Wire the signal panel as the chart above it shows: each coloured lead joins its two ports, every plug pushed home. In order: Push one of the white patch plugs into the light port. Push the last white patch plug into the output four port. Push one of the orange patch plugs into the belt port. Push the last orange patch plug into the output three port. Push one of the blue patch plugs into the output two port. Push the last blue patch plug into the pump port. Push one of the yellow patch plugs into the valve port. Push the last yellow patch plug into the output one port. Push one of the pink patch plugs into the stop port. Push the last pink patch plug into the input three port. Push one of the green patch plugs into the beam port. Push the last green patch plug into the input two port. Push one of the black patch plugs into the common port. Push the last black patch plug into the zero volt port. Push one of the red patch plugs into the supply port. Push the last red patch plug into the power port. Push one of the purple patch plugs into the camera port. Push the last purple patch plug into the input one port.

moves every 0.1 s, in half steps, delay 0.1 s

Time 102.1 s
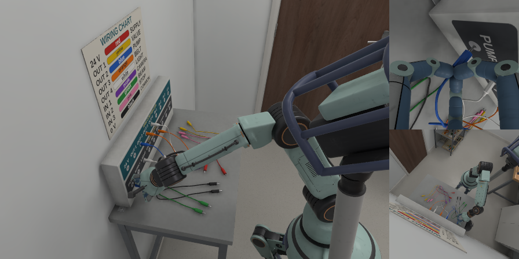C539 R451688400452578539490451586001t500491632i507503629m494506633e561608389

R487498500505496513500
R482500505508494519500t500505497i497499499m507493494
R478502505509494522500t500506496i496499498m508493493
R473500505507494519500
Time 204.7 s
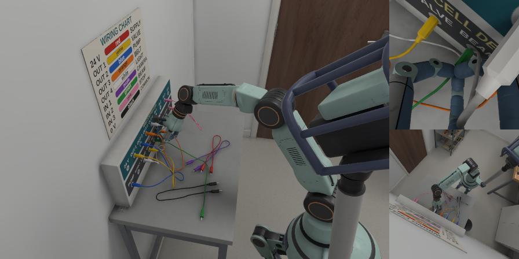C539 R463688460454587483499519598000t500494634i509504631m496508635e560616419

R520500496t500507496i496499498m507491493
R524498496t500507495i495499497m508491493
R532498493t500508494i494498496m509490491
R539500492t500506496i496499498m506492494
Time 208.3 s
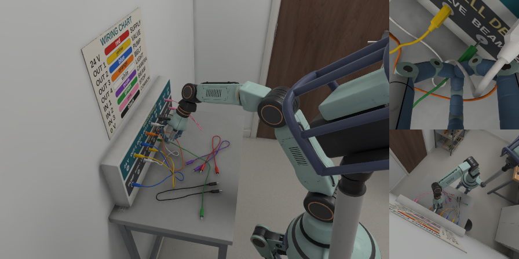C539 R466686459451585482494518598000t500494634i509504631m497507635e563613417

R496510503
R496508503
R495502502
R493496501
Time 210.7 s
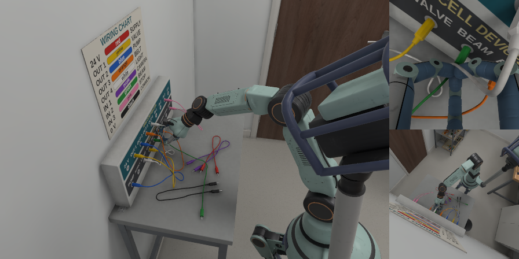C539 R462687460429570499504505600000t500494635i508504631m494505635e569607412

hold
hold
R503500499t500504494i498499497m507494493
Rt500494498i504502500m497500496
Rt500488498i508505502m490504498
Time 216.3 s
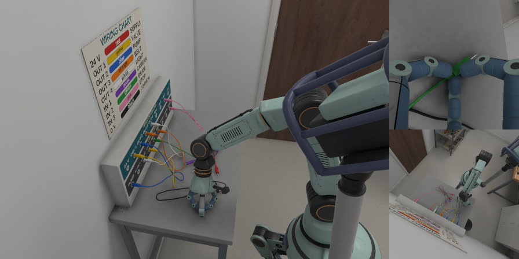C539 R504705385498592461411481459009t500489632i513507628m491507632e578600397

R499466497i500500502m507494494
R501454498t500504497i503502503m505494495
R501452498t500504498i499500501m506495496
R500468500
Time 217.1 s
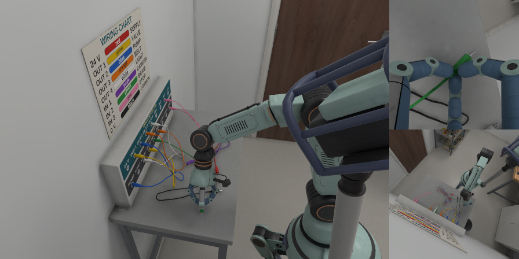C539 R504694384498592461411481459008t500490632i512507630m491507633e583598396

R504434542496532503500
R508424572497546505500
R507432596496554505500t500506497i497498499m507494494
R505440611495556506500t500506496m508494493
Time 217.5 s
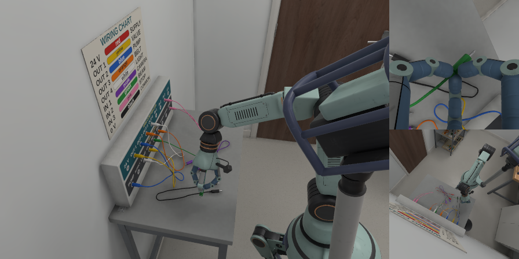C539 R505679399482591462403477490007t500490632i512507630m491507633e593595394

R504450617496556505500t500507496i496497498m509493493
R502456623497554505500i496498498
R498464625497552505500t500507496
R494470625497550505500m509492493
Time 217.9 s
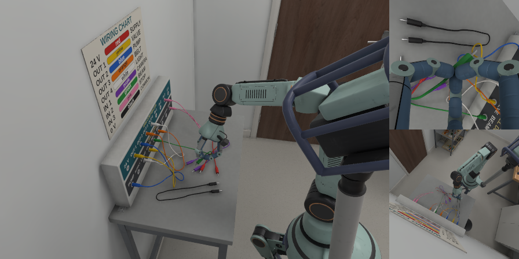C539 R505669426464588470409473530002t500492632i508505628m493507633e594595392

R489474625497550505500
R485478626497550505500
R479484625497550505500
R468490624497552505500
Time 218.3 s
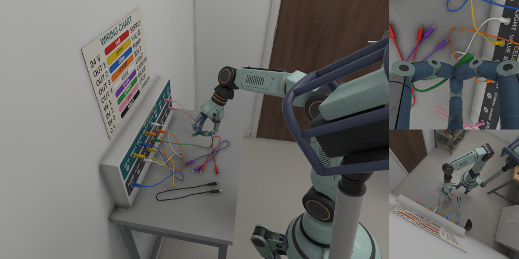C539 R501664453451586483427471562002t500492632i508505628m494507633e588597399

R460494623497554505500
R448500615497554507500
R434504606497554507500
R416510589497552505500
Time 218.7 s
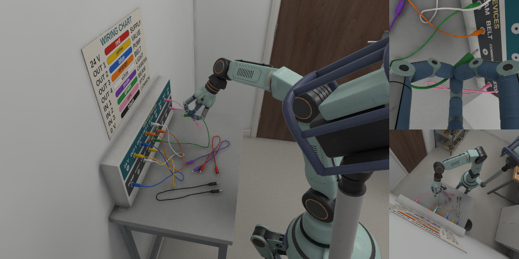C539 R490663479445584501459472587002t500492632i508505628m494507633e579603411

R406514568499544506500
R419512541500528504500
R441508521501512503500
R470504508
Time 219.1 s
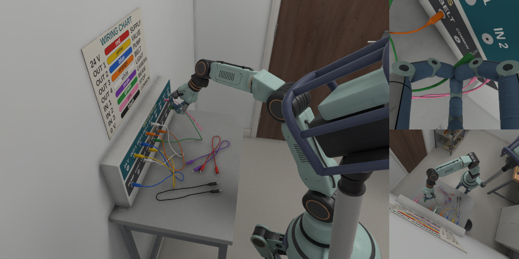C539 R474665490445583512479472594002t500492632i508505628m494507633e569611419

R488504501t500506497i500500501m507492494
Rt500505497i501500501m506493495
hold
Ri500500501
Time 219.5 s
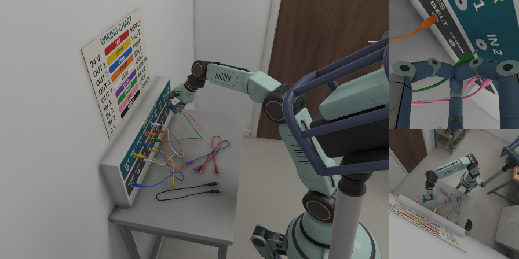C539 R472665490444582513480472594002t500492633i509505628m494507633e568611420

hold
hold
hold
hold
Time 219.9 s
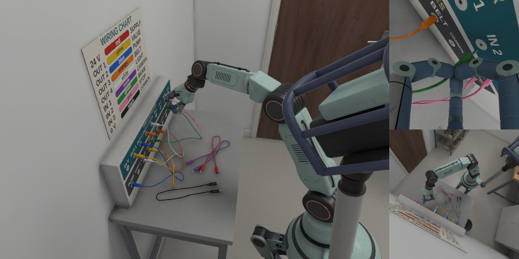C539 R472665490444582513480472594002t500492633i508505629m494507634e568611420

hold
hold
hold
hold
R490494498498504490500
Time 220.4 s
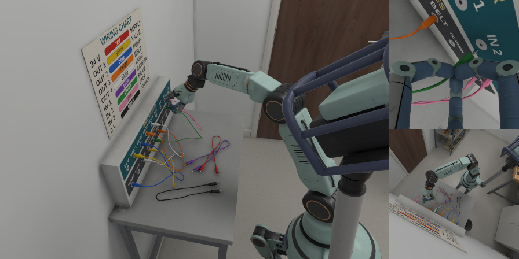C539 R472665490444582513480472594002t500492633i508505629m494507634e568611420

R481492498496508480500
R484500501496506485500
R493506506
R499506506
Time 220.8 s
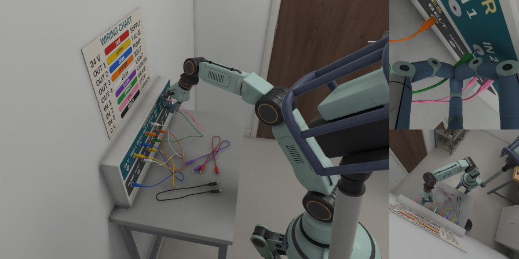C539 R470665490453587513481476595002t500492633i508505629m494507634e563616423

R497506505
R494504504
R493498501
R494496499
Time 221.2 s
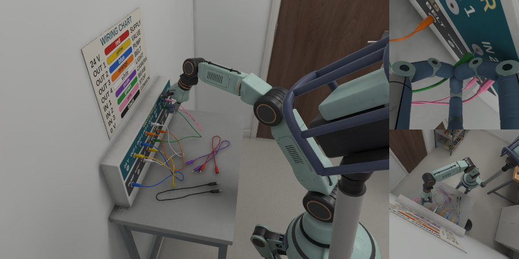C539 R469665491453587513481476595002t500492633i508505629m493507634e562617424

R494498499t500506497m507492494
Rt500507496i499499500m508492493
Ri498499499m509491492
Rt500508495i497499499m510491492
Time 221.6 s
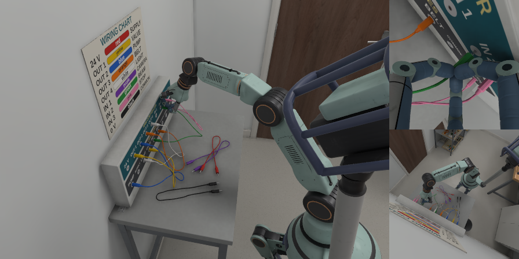C539 R469665491453587513481476595002t500492633i508504629m493507634e562617424

hold
hold
R491500500502500510500
R486500502506500520500
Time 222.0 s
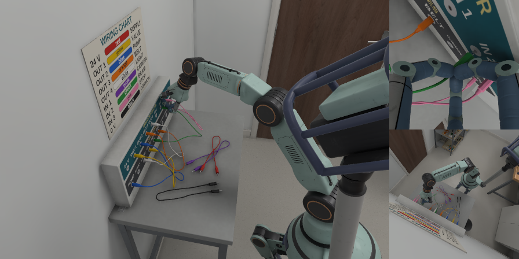C539 R468665491451586513481474595001t500492633i508504629m493507634e562617423

R483500503509500528500t500507495i499499499m509491492
R479500503509500533500t500508495i498499499m510491492
R475502506507500528500i498499498m511491491
R477502507507500519500
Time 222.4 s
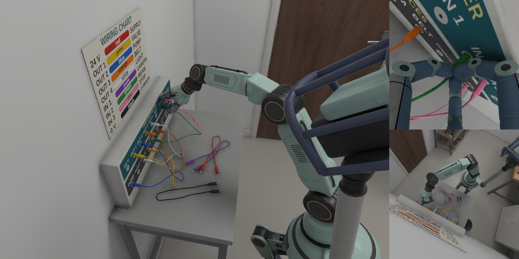C539 R466665491434573517487466593002t500491633i507504629m492506634e568611419

R478502505504502511500
R480502504
R493502501t500507497i502502502m508495495
R505502498
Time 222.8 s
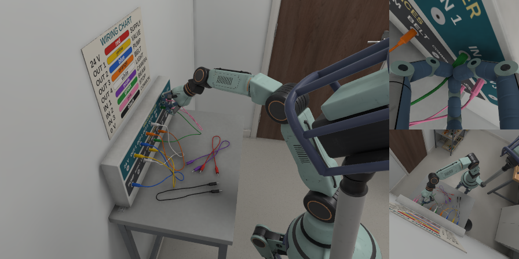C539 R466664491431570519489464593002t500490633i507504628m492506634e569610418

R507502499
Rt500507496i500499500m508493493
Ri499499499m508492493
Rt500506496m507492494
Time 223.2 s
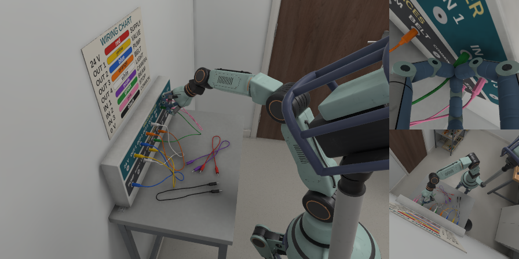C539 R466665491431570519489464593002t500492634i508505629m493508635e570609417

Rt500506496m508492493
Rt500504496i501500500m506493494
Rt500497498i504502501m499497496
Rt500490499i507504503m492501498
Rt500490500i507505503m490502499
Rt500492500m491503500
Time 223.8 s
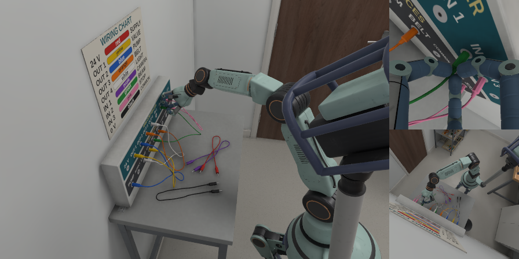C539 R467665491431570519490464593015t500484633i514508632m488508632e570609417

Rt500497500m496502500
hold
Ri501500500
R501500498
R504500497
R516496494500496500500
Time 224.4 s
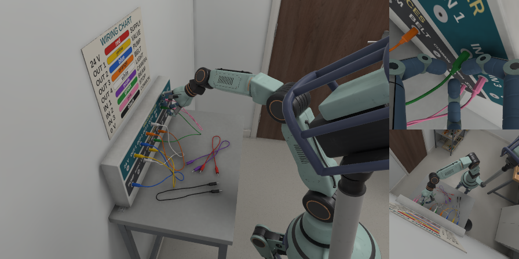C539 R467665491431570519490464593022t500481633i516509632m484510632e570609417

R533488491503492499500
R544486481507478499500
R547488471509456500500
R547494467512444499500
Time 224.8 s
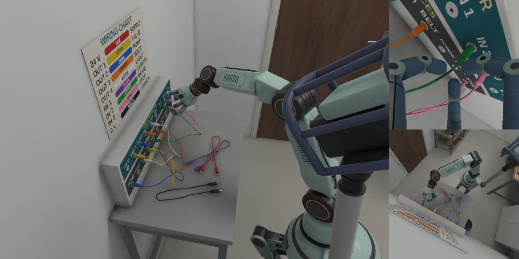C539 R474663487429569513478461589022t500481633i517509632m484510632e575606415

R541500464512438499500
R536502457512436499500
R532506455512436497500
R529508452512436497500
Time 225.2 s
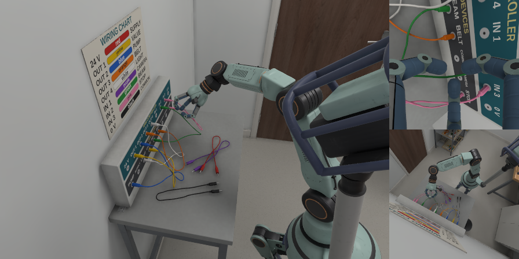C539 R483662478430570486441454566022t500481633i517509632m484510632e577606417

R528512449512434497500
R525512448512434499500
R523514447512436499500
R521516446512436497500
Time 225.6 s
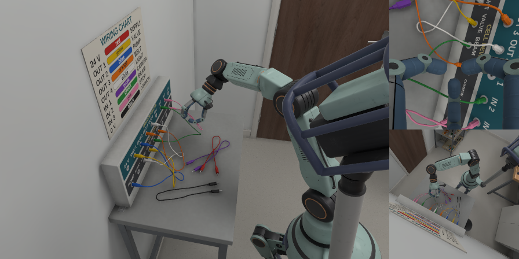C539 R489665466443573462418449527022t500481633i517509632m484510632e574608420

R520518443512436497500
R517520441512436497500
R517520441514436498500
R514520442513436500500
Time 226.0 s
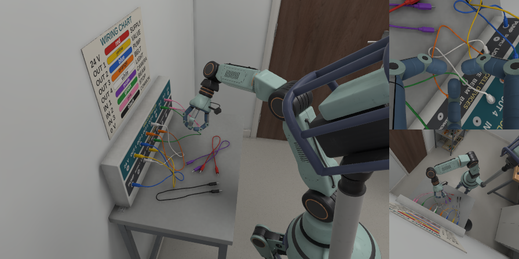C539 R494669454466578448415450481022t500481633i517509632m484510632e571610420

R515520441512436499500
R512522442512436497500
R511522443512438497500
R511522443514438498500
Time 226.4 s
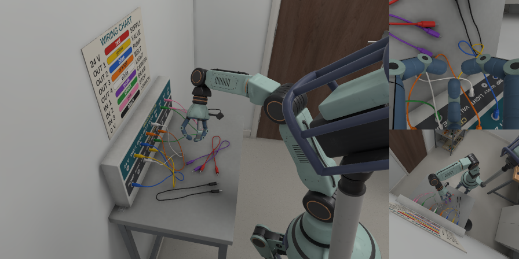C539 R498673441493584446435455439022t500481633i517509632m484510632e567611416

R511522443514436498500
R510522445512436497500
R509522449512438499500
R509522449513438500500
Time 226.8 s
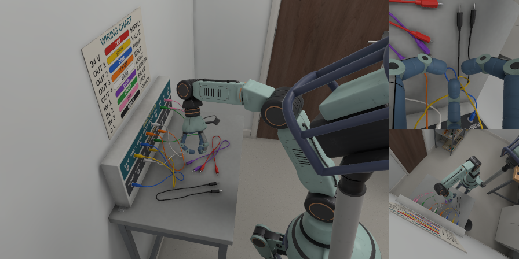C539 R502678429518588457471463412022t500481633i517509632m484510632e564610410

R510522451513438500500
R510522456513438500500
R508522460514438498500
R508520464513440500500
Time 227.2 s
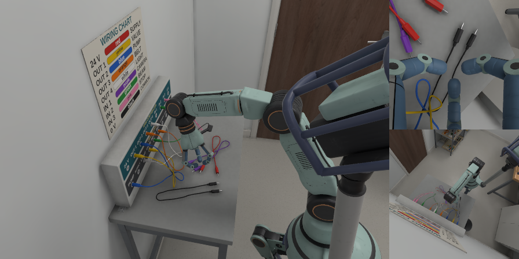C539 R504683420534592479516472405022t500481633i517509632m484510632e563609403

R508520469513440500500
R509520476512448499500
R508518484509460500500
R505512494504478500500
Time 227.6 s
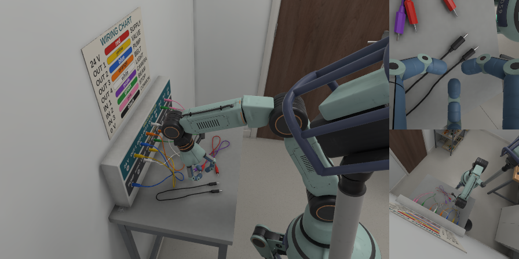C539 R506688414539592502553480418022t500481633i517509632m484510632e565607398

hold
R500502500500498500500
hold
hold
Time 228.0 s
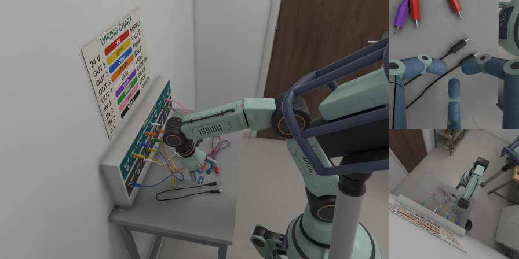C539 R507689414538592506559481422022t500481633i517509632m484510632e565606398

R509518500
R519544502
R525556503
R522554504
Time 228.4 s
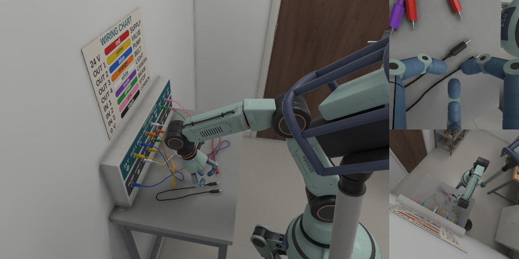C539 R509695414539592506559481422022t500481633i517509632m484510632e565606398

R518542504
R513530502
R506524501
R502522501t500502500i498499500m502499500
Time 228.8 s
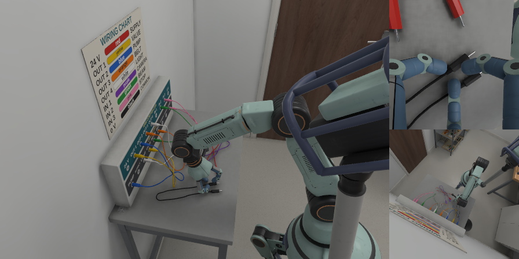C539 R513704415539592506559481422022t500481633i517509632m484510632e565606398

R500518500t500505500i496498501m504498500
R500518500i497498501
Rt500504501m503497501
Rt500503500m503497500
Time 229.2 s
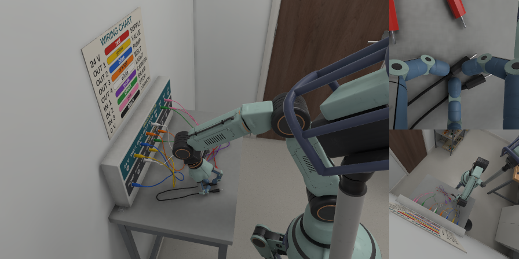C539 R513705415538592506559481422017t500486632i517510630m487509632e565607398

Rt500503500i498499502m503497500
Rt500498500i502501502m503497500
R500514500m503497500
R503510499t500499500m499499500
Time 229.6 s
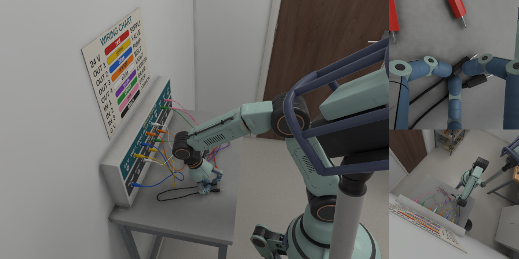C539 R513705415538592506559481422014t500487632i518510630m490507632e565607399

R504504500t500502500i498499501m502497498
R505498503t500505498i495497499m505496496
R505486503t500506497i493497498m507495495
R504472500
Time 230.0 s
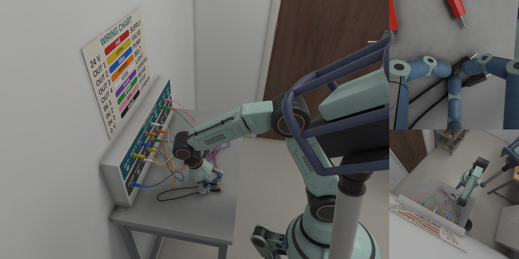C539 R514704415538592506559481422010t500489631i516509630m492506631e566606398

R503458499t500503499i499500501m503497498
R500448500
R506438501i501500501m504496497
R514428502
